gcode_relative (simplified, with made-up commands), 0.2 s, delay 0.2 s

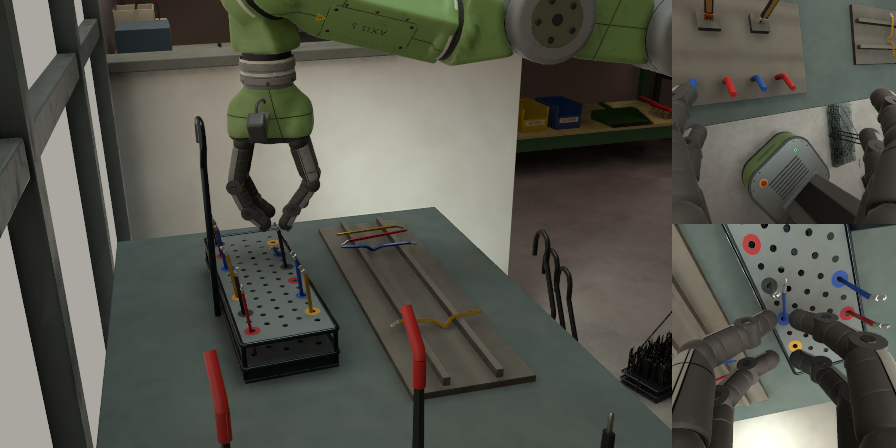R 566 -526 95, -1 -1 -100, 67 -74 0, 8, tips 18 -12 146, 18 12 147, -18 12 146, -18 -12 146. L 601 38 140, 11 -58 -81, -59 -69 41, 126, tips 18 74 147, 18 -74 147, -18 -74 147, -18 74 147. Base. Camera 1067 92 394, -65 -67 -37, -71 70 -3

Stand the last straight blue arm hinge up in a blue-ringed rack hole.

T1 G91 G1 X0.4 Y-0.4 Z-9.7 A0.3 B-0.2 C-0.1 S7.8
